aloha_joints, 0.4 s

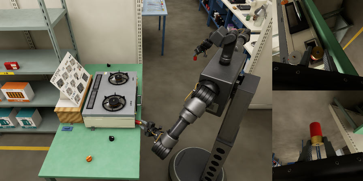R joints 84 97 -96 114 -51 -26 127, 421 -636 1080, 51 -24 -83, 46 89 3, 32. L joints 22 46 -96 95 63 -14 -75, 479 269 888, 95 -25 -20, -4 54 -84, 32. Torso joints 886. Base. Camera -103 1110 2120, 45 -61 -65, -82 -57 -4
[0.376, 0.795, -1.683, 1.660, 1.096, -0.241, -1.306, 0.29, 1.458, 1.685, -1.672, 1.983, -0.890, -0.447, 2.222, 0.29, 0.886, 0.000, 0.000, 0.000]

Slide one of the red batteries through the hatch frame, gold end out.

[0.380, 0.787, -1.646, 1.727, 1.088, -0.378, -1.299, 0.25, 1.459, 1.685, -1.670, 1.986, -0.894, -0.449, 2.225, 0.00, 0.886, 0.000, 0.000, 0.000]
